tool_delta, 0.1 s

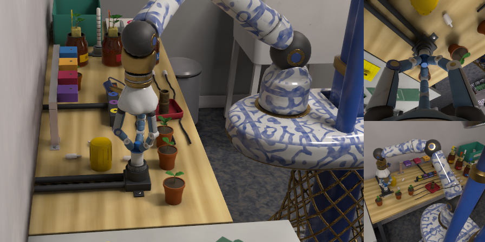R -69 650 1139, 0 100 -1, 92 0 39, 15, tips 0 -16 146, 14 8 146, -13 7 146. Camera 761, 2 46 89, 100 -5 0

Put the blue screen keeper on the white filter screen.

R502499493500500499513t500491500i508505500m492504500
